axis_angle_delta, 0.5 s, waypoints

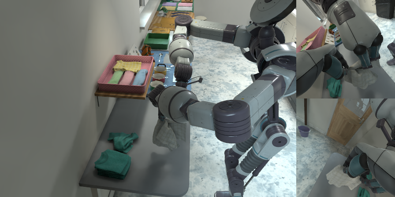R 451 173 1029, 1 0 -100, 9 100 0, 0, tips 19 51 152, 26 68 154, 6 63 152. L 553 175 1019, 1 0 -100, -8 100 0, 0, tips 20 -51 151, 28 -69 154, 6 -65 152. Base. Camera 456 1285 1892, 13 -82 -56, -99 -15 -1

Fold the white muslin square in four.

right position: 0.1 0.0 0.0; rotation: -0.31 0.87 0.38 0.1; thumb: 0.6 2.6 -1.2; index: 0.3 -2.0 -0.9; middle: 0.0 -0.5 -0.3
left position: 0.0 0.0 0.0; rotation: -0.20 0.87 -0.46 0.1; thumb: 0.5 -2.6 -1.2; index: 0.1 1.9 -0.8; middle: 0.0 0.5 -0.2
base: 0.0 0.0 0.0
